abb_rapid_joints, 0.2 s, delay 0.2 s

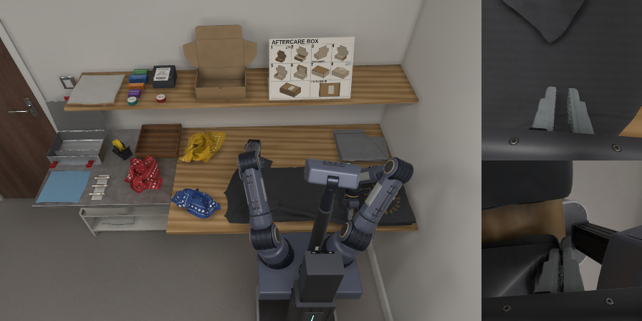R joints 17 28 11 122 -29 62 -69, 270 -251 857, -46 1 -89, -89 1 46, 3. L joints -3 49 -9 74 -15 62 5, 558 239 862, -9 0 -100, 1 100 0, 13. Torso joints 489. Base. Camera -720 259 2449, 66 3 -75, 1 -100 -3
T_ROB_R: MoveAbsJ [17.4,27.7,11.4,122.1,-29.2,61.7,-69.2], vmax, fine, tool0;
T_ROB_R: g_MoveTo 3.3;
T_ROB_L: MoveAbsJ [-3.1,48.8,-9.1,74.3,-15.2,62.2,4.6], vmax, fine, tool0;
T_ROB_L: g_MoveTo 13.5;
Set_torso [488.9];
Set_base [0.0,0.0,0.0];

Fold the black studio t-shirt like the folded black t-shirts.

T_ROB_R: MoveAbsJ [18.7,27.8,12.8,122.3,-29.6,62.1,-68.8], vmax, fine, tool0;
T_ROB_R: g_MoveTo 0.5;
T_ROB_L: MoveAbsJ [-3.1,48.7,-9.1,74.2,-15.2,62.3,4.6], vmax, fine, tool0;
Set_base [0.1,0.0,0.0];
